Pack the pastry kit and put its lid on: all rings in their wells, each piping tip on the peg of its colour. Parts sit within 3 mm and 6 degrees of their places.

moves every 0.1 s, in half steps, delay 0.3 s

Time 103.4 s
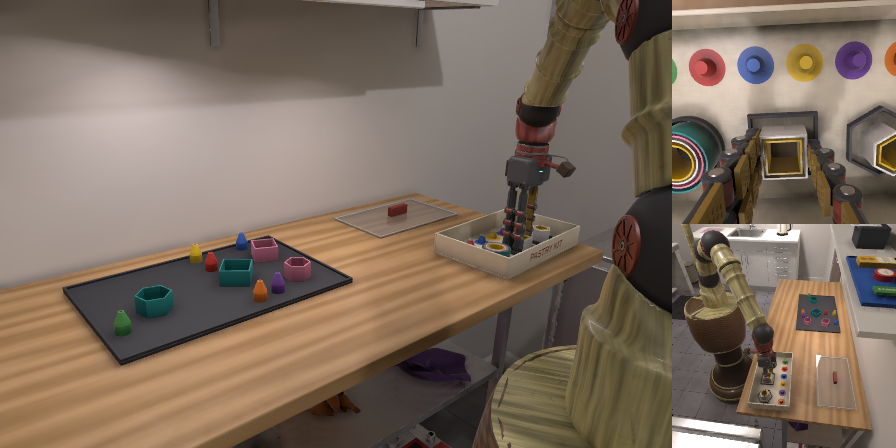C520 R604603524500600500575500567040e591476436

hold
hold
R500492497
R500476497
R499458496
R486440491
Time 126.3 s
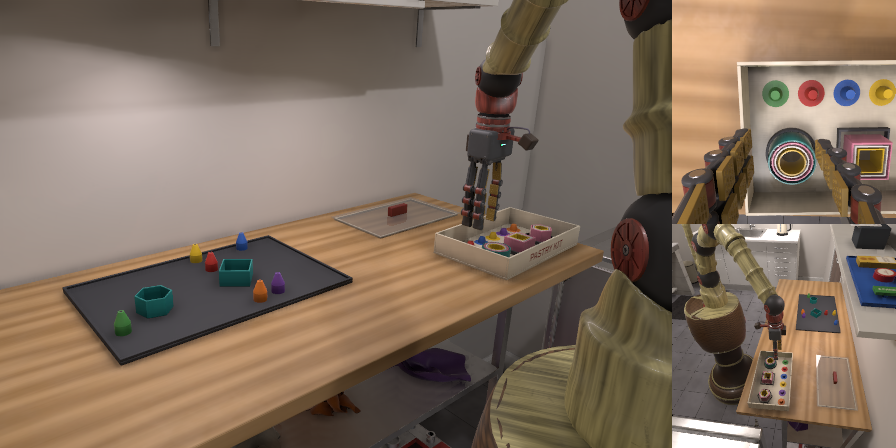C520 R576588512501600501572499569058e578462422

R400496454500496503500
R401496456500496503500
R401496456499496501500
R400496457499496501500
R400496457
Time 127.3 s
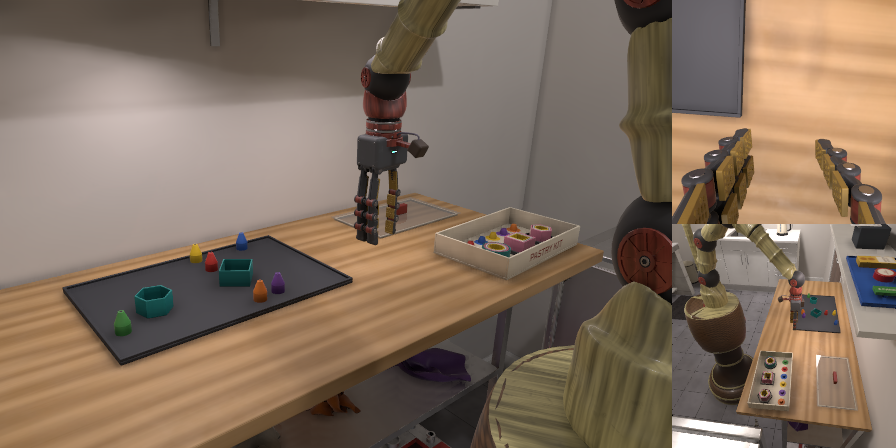C520 R520588488501600500567499574058e555457410

R400496457500496503500
R400496454
R400496454500496503500
R400498457
R401498456499496501500
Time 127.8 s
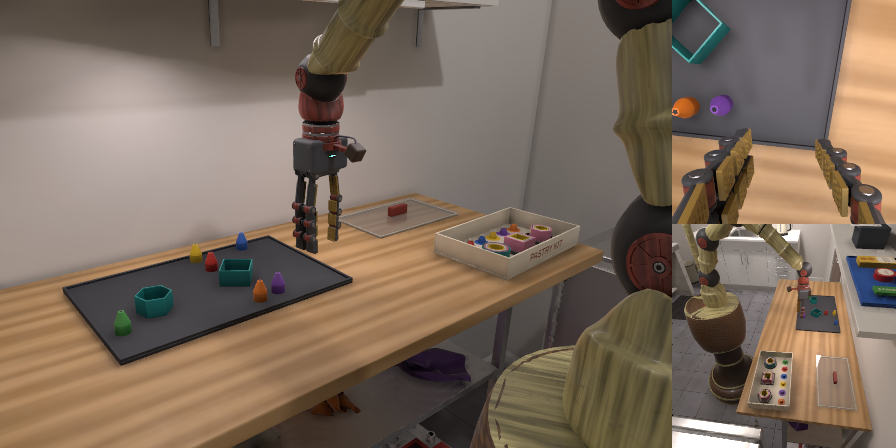C520 R492588477500600500565499576058e543459406

R400498457
R400498457501496501500
R401502456501496501500
R401506456500496503500
R405508457
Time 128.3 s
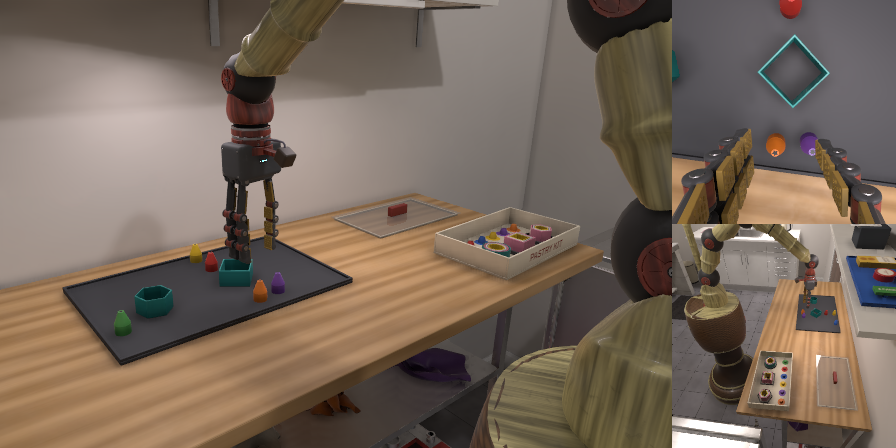C520 R464588465500600500562500578058e529463402

R412512462499496501500
R426514468
R443516474500498503500
R461516482
R478512488
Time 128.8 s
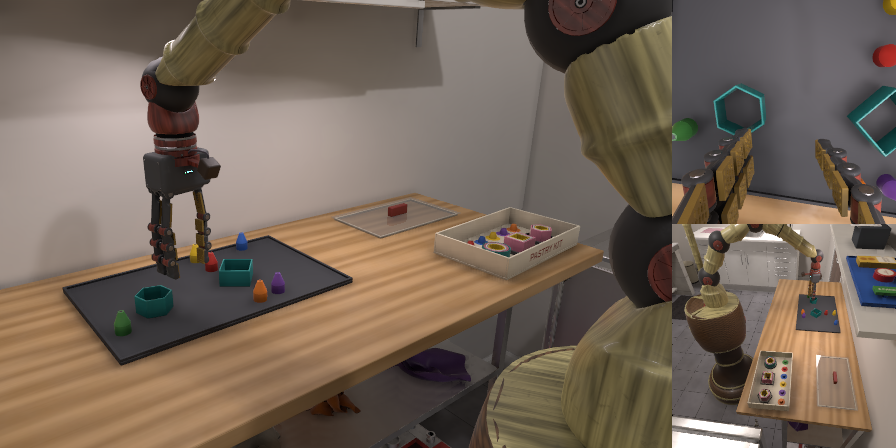C520 R438590453501600500560499580058e514471400

R489508494
hold
hold
hold
hold
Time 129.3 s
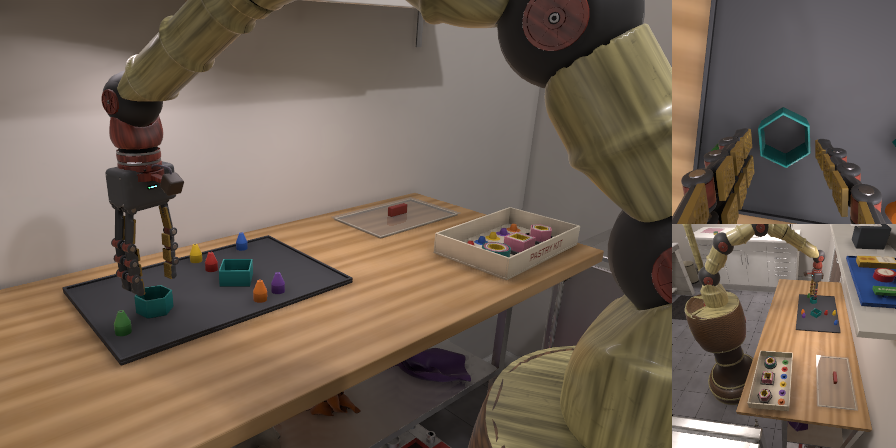C520 R427595448500600500559500581058e507477399

hold
R503498503
hold
hold
hold
R503506500500498500500
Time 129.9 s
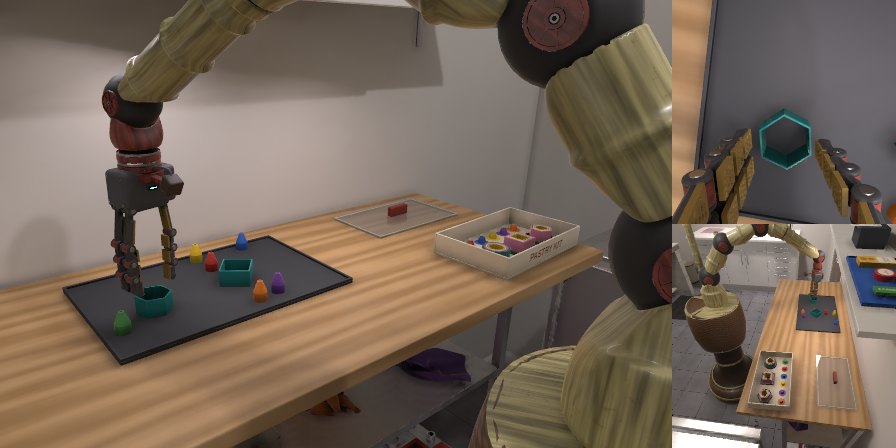C520 R427595449500600500559500581058e507477399

R503516500
R503526500500498500500
R501526499
R503522497
R503514500500500500483
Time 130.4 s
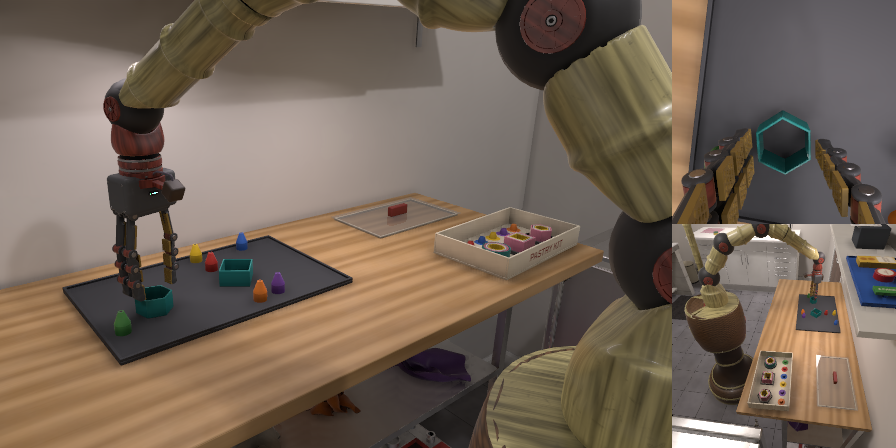C520 R427598449500600500558500581058e507478400

R503508500
hold
hold
hold
hold
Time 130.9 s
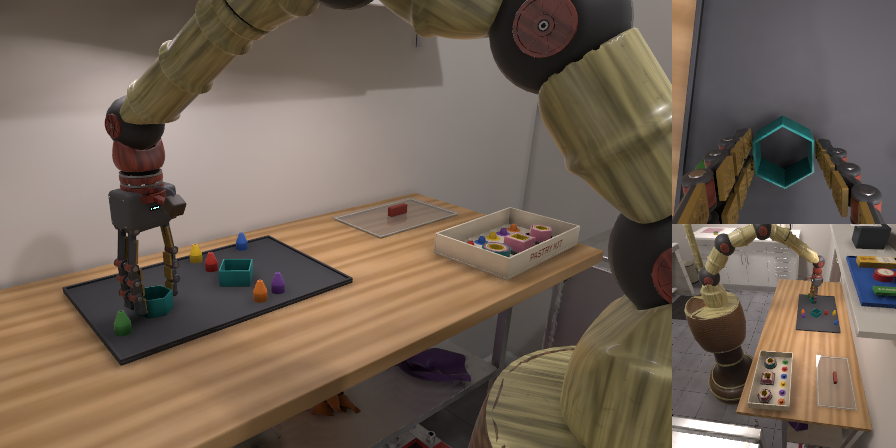C520 R427604449500600500558500582058e505481401

R503498500
hold
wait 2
R503476497501500501490
R504454499501500501490
R511428503500504500500
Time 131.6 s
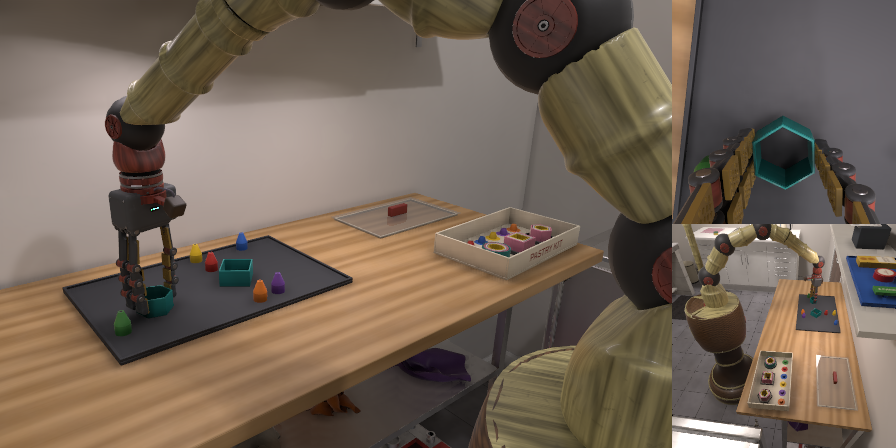C520 R427604449500600500558500582052e505481401

R524418508499508499500
R552428523499512499500
R582448538500516500500
R599470544500518500500
R603482546499520499500
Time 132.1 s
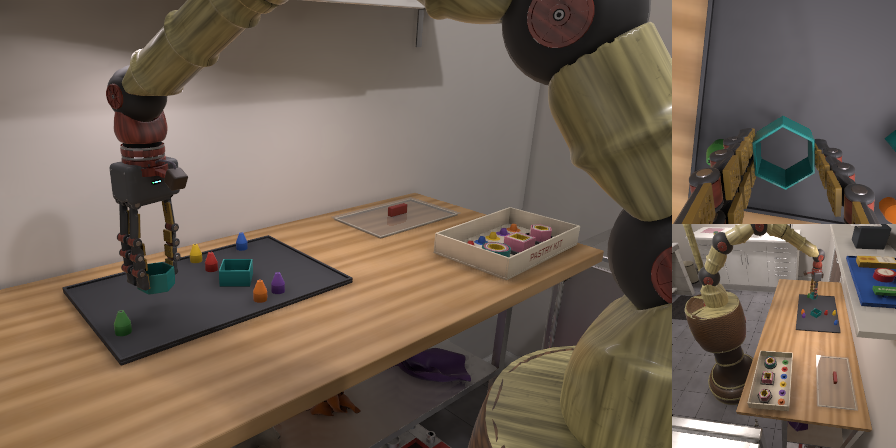C520 R429591450500600500560500580051e510474398

R602492547499520499500
R600494546500518497500
R602498544500518497500
R602498544501518499500
R603496546501518499500
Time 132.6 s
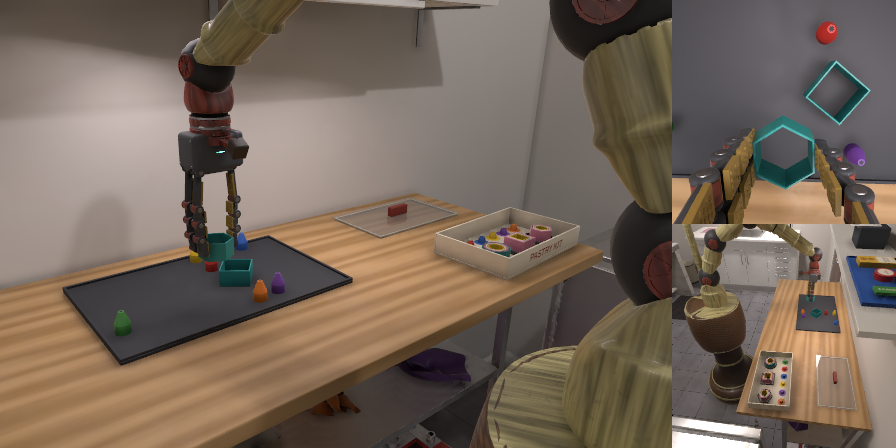C520 R451583460499600500571501570051e525464401

R603496543501518499500
R602496542501518499500
R600496543500518497500
R602496544500518497500
R602498544501518499500
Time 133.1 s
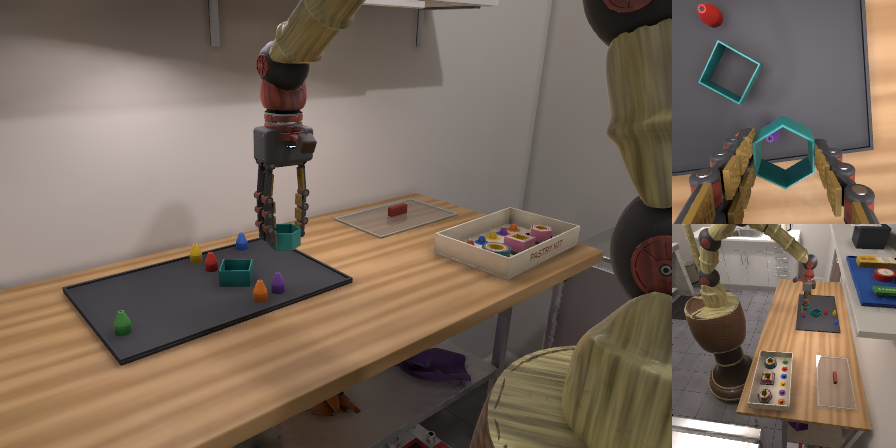C520 R482583475499600500583501555051e539459404

R600496543501518499500
R600496543501520499500
R600496543501520499500
R600496543501518499500
R600496543500518497500
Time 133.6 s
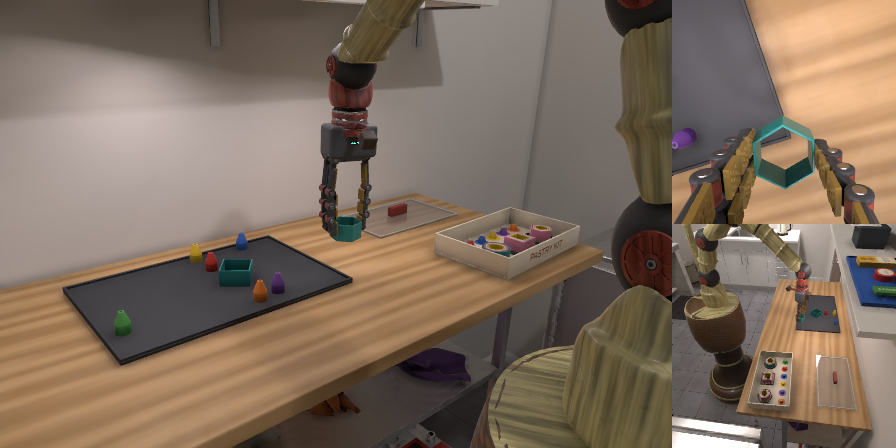C520 R509583487499600500592501540051e551457409

R600496543500518497500
R600496546501518499500
R600496543501518499500
R600496543501518499500
R600496543501518499500
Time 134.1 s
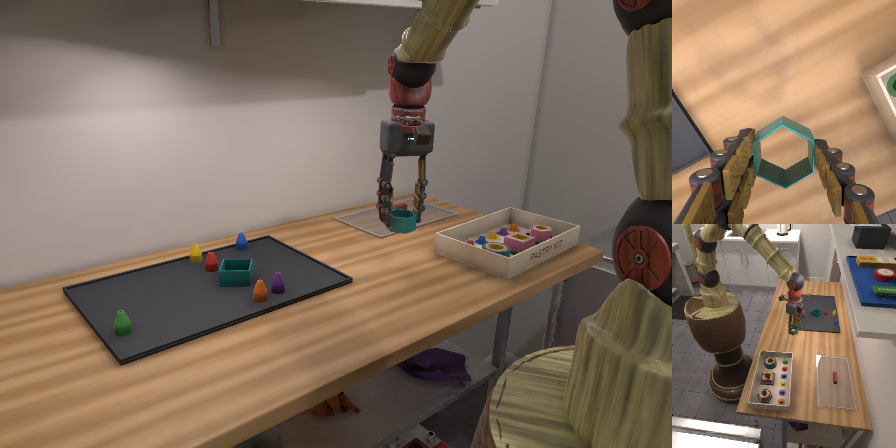C520 R534583499499600500597501524051e562458414

R600498543501518499500
R600498543501518499500
R602496544501520499500
R602496544501520499500
R600498543500518497500
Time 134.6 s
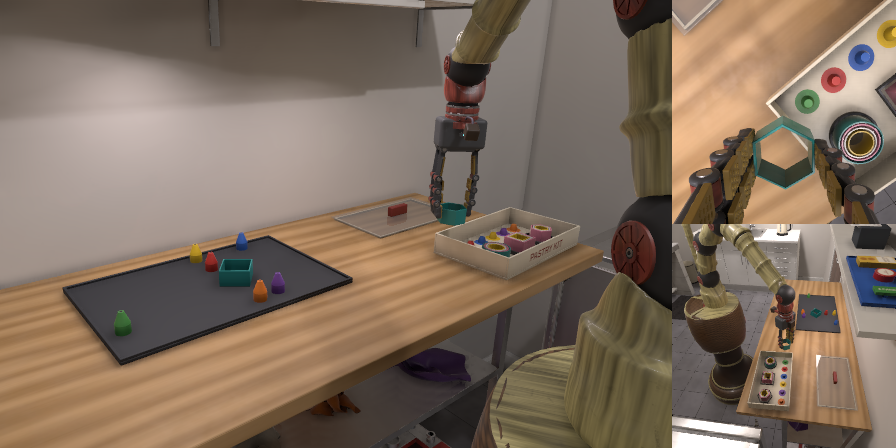C520 R565583513499600500600501506051e573461422

R600500543501518499500
R600504543501518499500
R599506541501518499500
R592508540501516499500
R581514534501516499500
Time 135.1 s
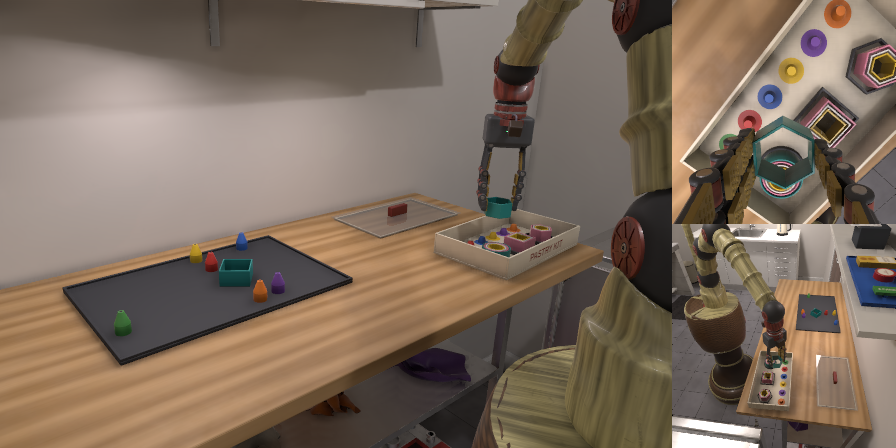C520 R592584526499600500599501488051e586469431

R567516528501514499500
R552516520501510499500
R535514514501506499500
R520512506501504499500
R510504502
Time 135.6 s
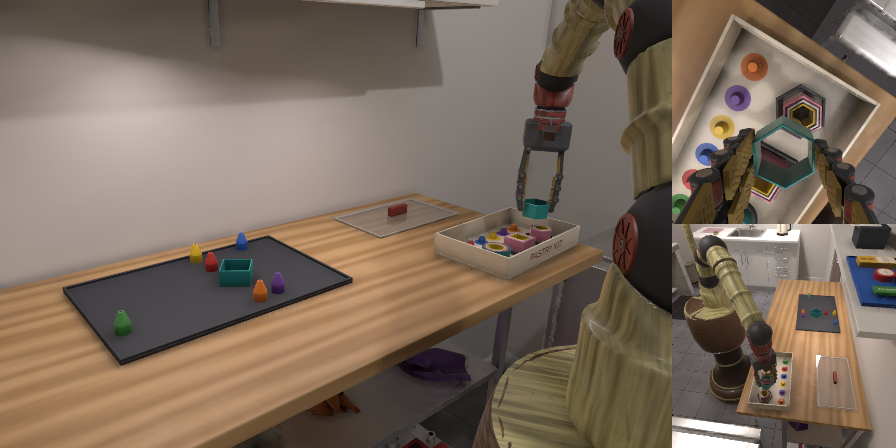C520 R616588537499600499596500472051e597480441

hold
hold
hold
hold
hold
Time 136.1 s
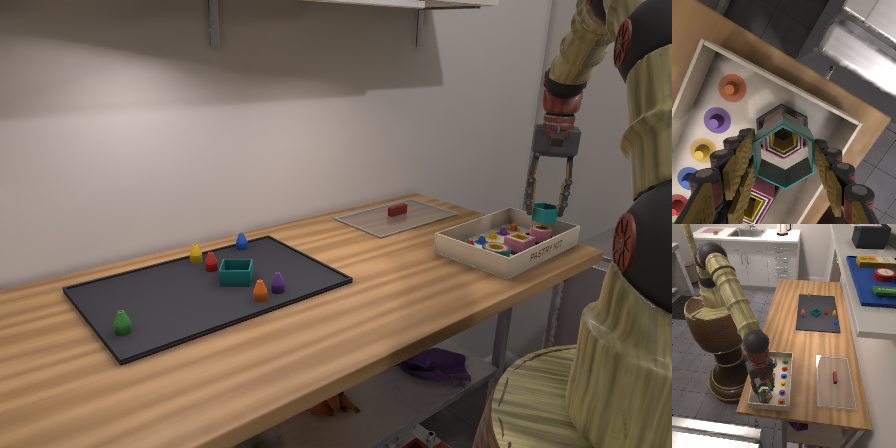C520 R621591540500600500595500469051e600484443

R499496496
R497496494
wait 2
R502496496
hold
R502504496
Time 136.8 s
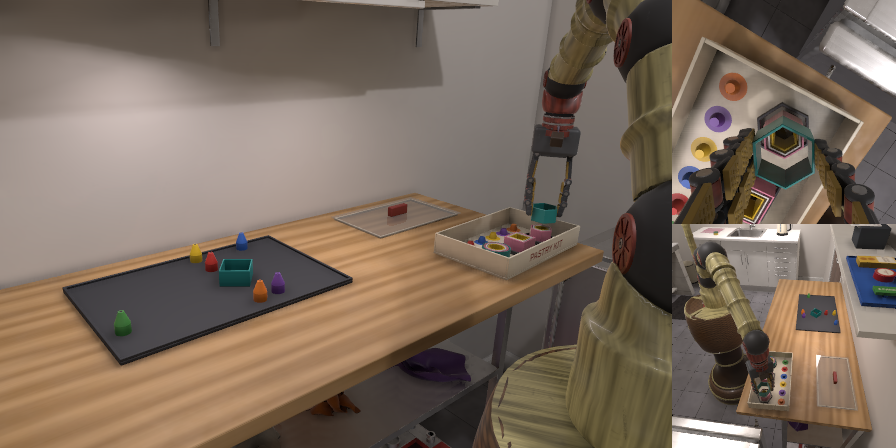C520 R621591539500600500595500469051e599483443

R500520497
R500528497
R500524497
R500520497
R500522497
R500522497
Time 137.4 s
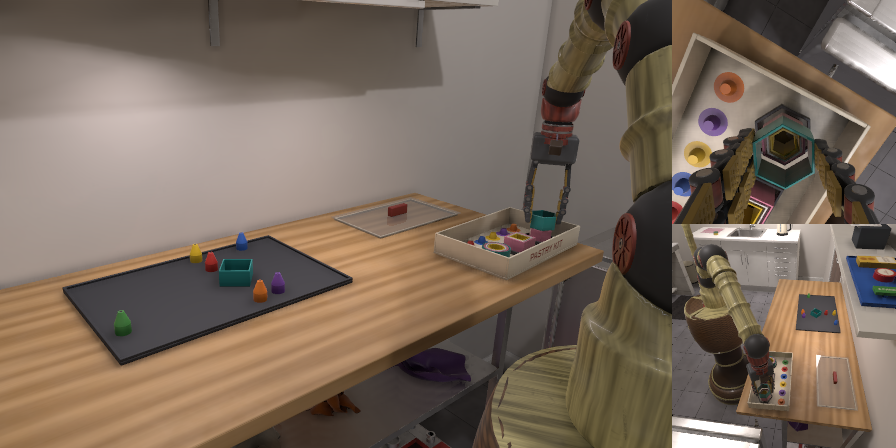C520 R621596539500600500595500469051e600486444

R500520497
R502516496
R502510496
R502502496
hold
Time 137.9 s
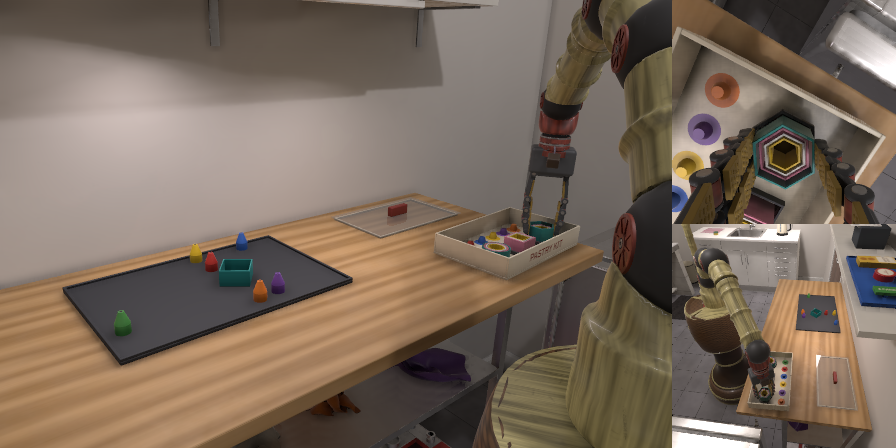C520 R621602539500600500595500469051e600489445

R500498497
hold
R500498497
R500498497500500500510
R500498497500500500505
hold
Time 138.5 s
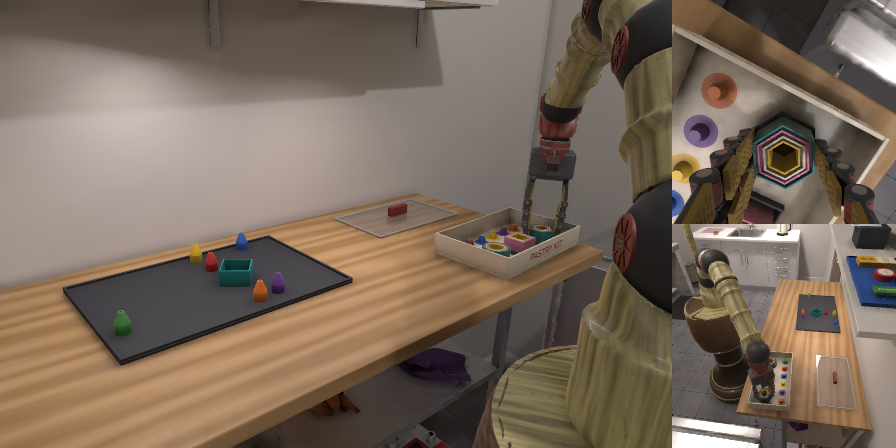C520 R621603539500600500595500469051e600489446

hold
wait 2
R502484496
R502466496
R492446494
R475432488500498500500
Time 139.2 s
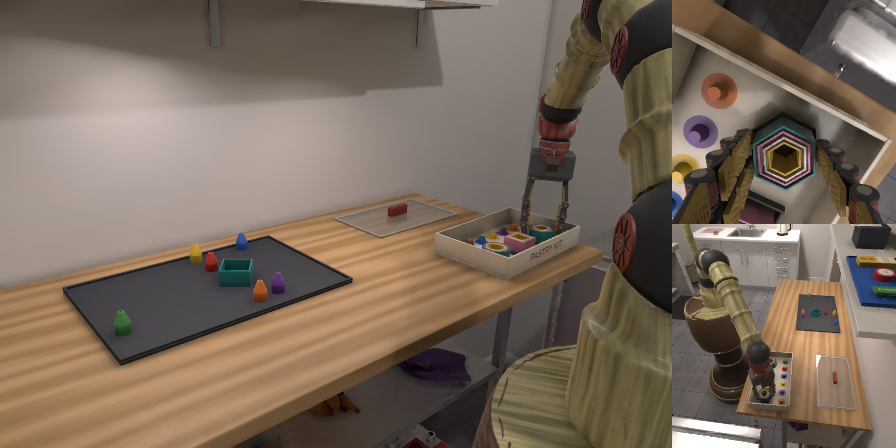C520 R621604539500600500595500469056e600490446

R451436480500496500506
R423456471500494500500
R405476463500494500500
R398486461500494500500
R399492463500494500500
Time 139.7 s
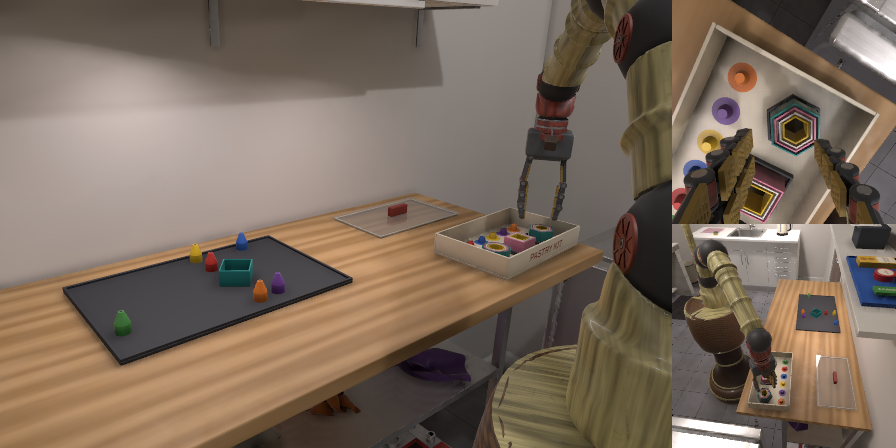C520 R617592538500600500595500470056e596481441

R401496461499494501500
R401496461499494501500
R399496460499494501500
R399496460500494503500
R401494461500492503500
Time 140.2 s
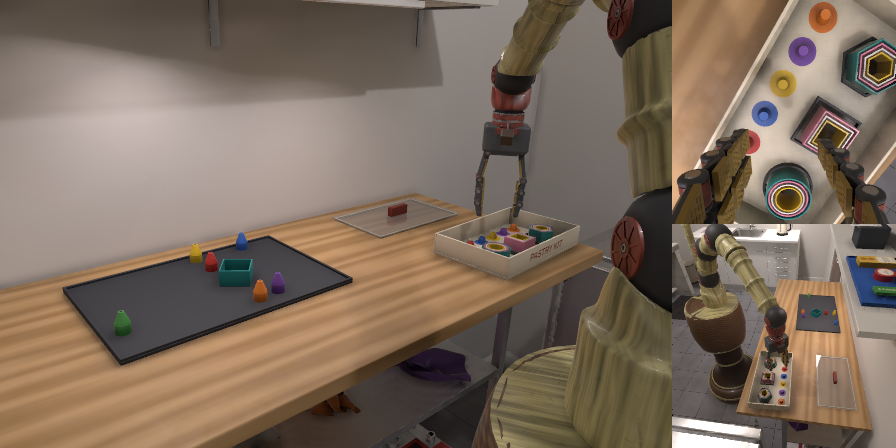C520 R591588528501600501597499476062e583471433

R401496461499492501500
R399496460499494501500
R398496461500494503500
R401496461500494503500
R401496461500494500500
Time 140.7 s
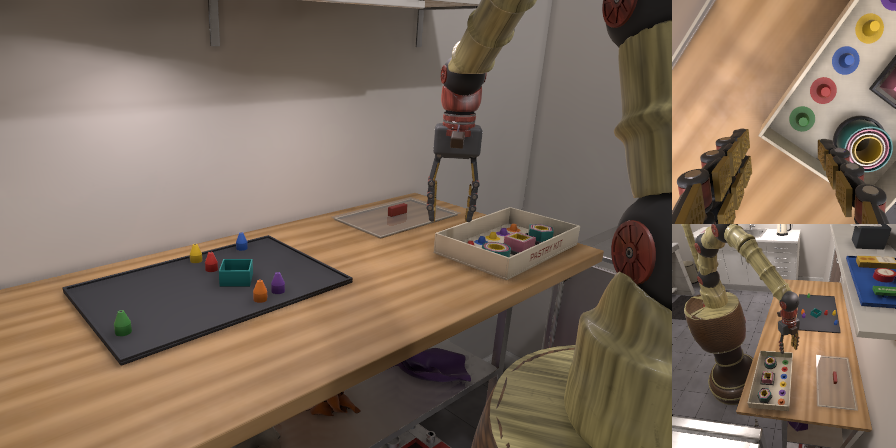C520 R560588517501600500598499483062e571465426

R401496461500494500500
R399496460499494501500
R401496461500494503500
R399496463500494503500
R401496461499494501500
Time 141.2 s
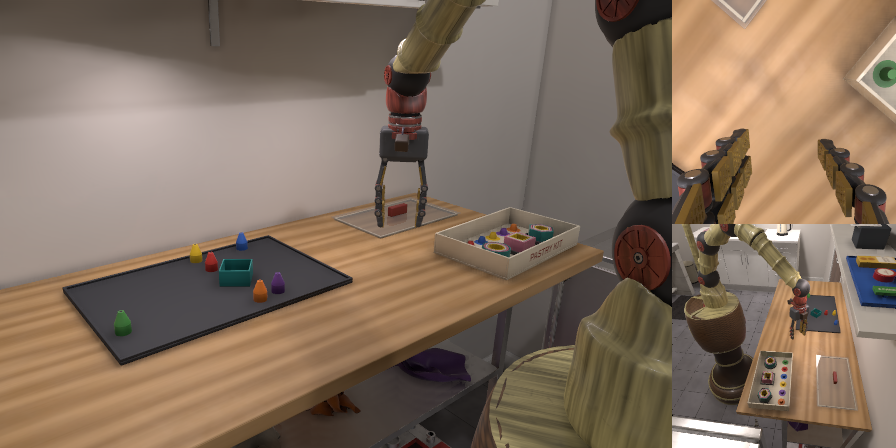C520 R532588507501600501599499488062e558463421

R401496461499492501500
R399498463500492503500
R399498463501494501500
R401498461501494501500
R399502460500494503500
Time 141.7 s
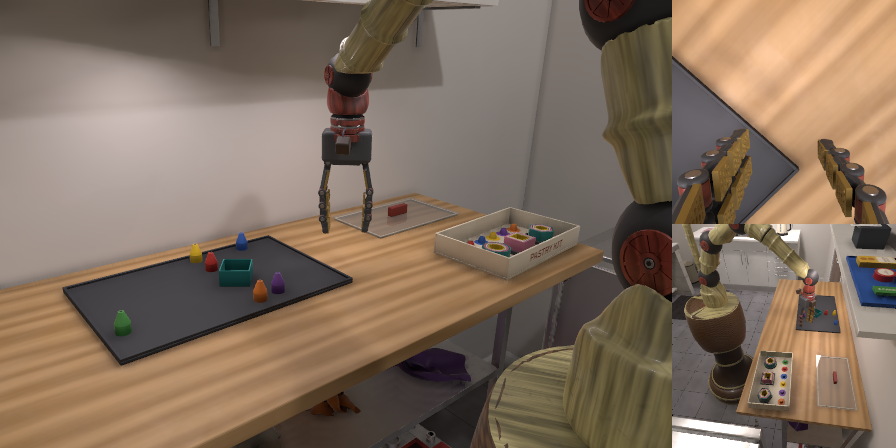C520 R507588498501600500600499493062e546464417

R401506461499494501500
R406508464499494501500
R415512468500494503500
R429514471501496501500
R443514477501496501500
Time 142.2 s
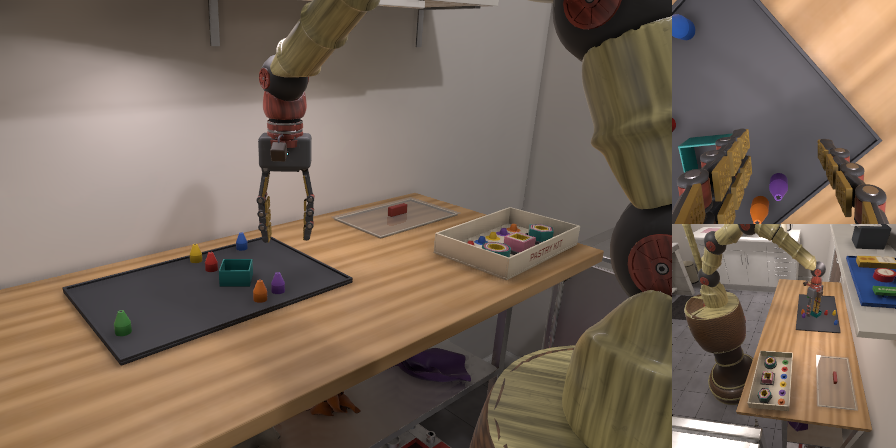C520 R476589487501600500600499500062e533468414

R458514482
R475512488500498503500
R488508493
hold
hold
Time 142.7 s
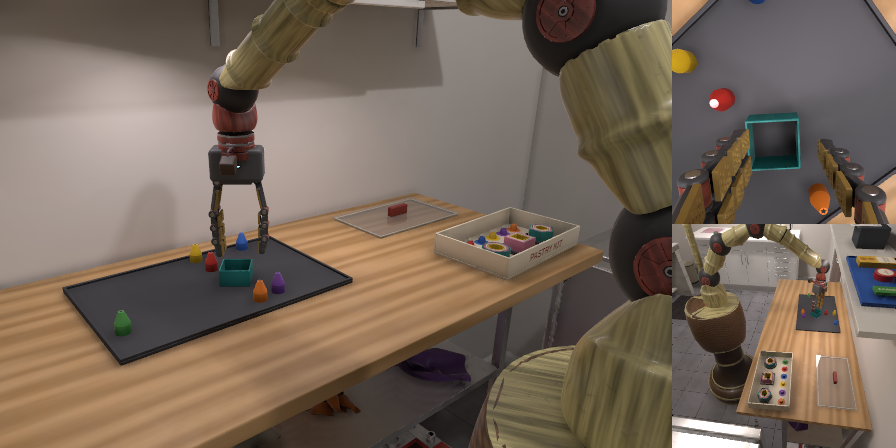C520 R458594480501600501600499504062e522474413

hold
hold
R500506497
R499516496
R500524494
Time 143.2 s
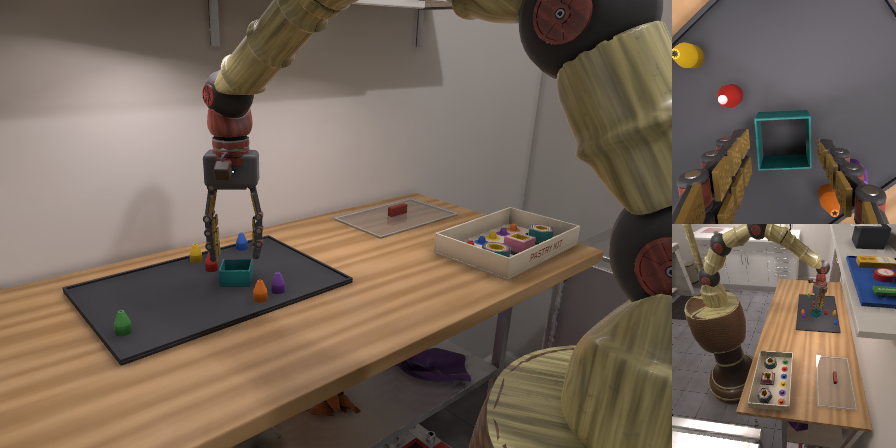C520 R456595479500600500600500505062e521475413

R500526497500498500500
R503522497
R503514497500500500483
R503506497
R500502497
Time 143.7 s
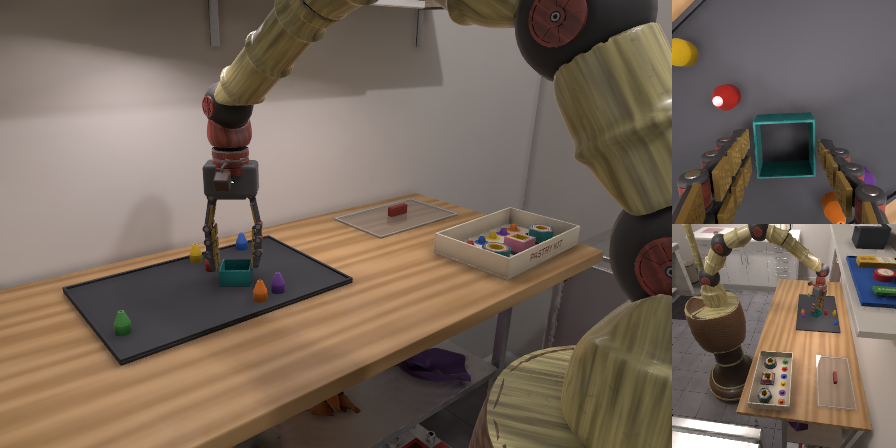C520 R456601479500600500600500505062e520478414

R500500497
hold
hold
hold
hold
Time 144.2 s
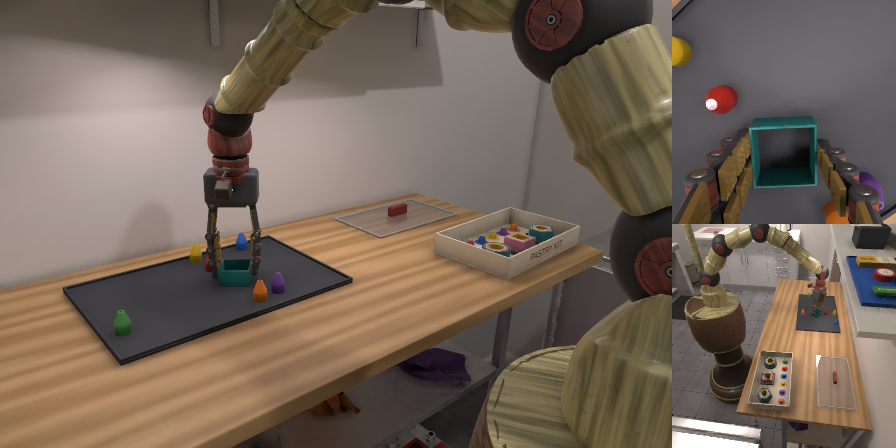C520 R456603479500600500600500505055e519479415

R502480496
R503458497
R506430500501498501500
R518418502500496500500
R548426510500492500500
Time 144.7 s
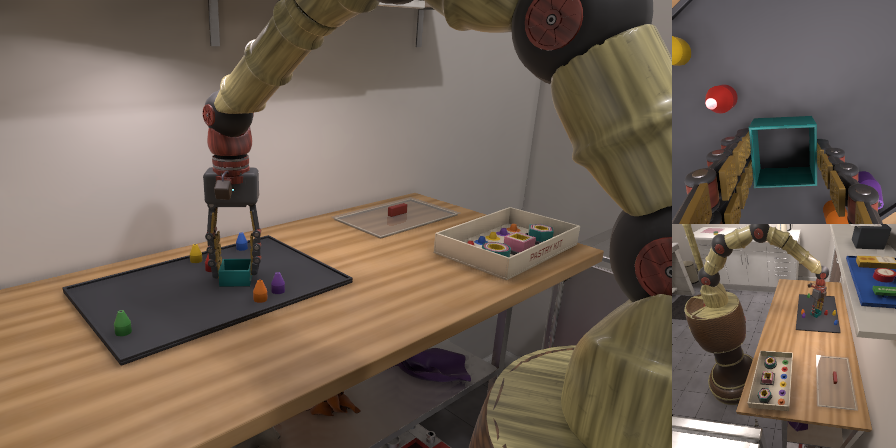C520 R456603479500600500600500505055e520478415

R577448521499488499500
R594468527499488499500
R600480527499488499500
R600490527501488499500
R600494527501488499500
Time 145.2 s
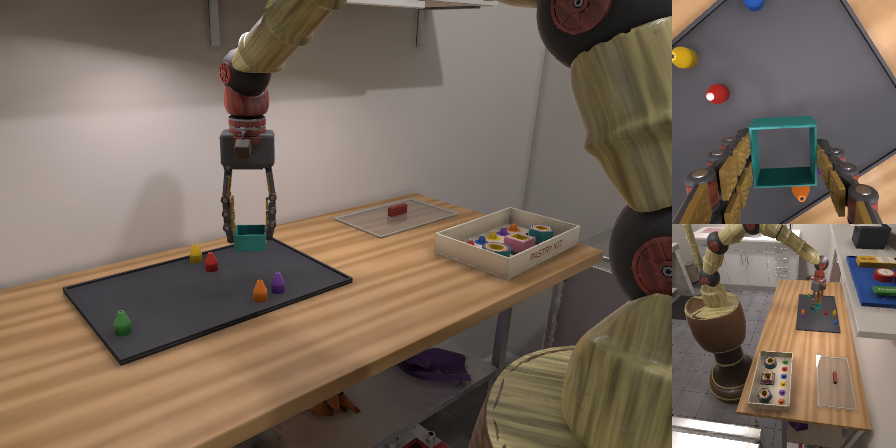C520 R465586482499600500599501512055e529468411

R601496526500486497500
R601496526501486499500
R601496526501488499500
R601496526500488500500
R601496526499488499500
